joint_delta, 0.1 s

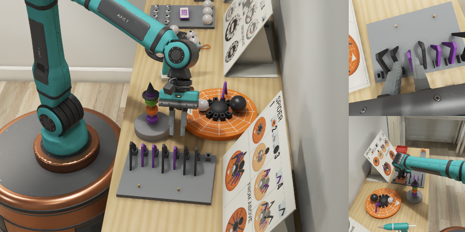R joints 24 -2 110 -32 62 -102, 574 -350 920, 1 -52 -85, -100 -2 0, 20. Camera 798 -1572 2042, -14 75 -65, 99 16 -3

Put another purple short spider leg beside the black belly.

R507499513474478506500
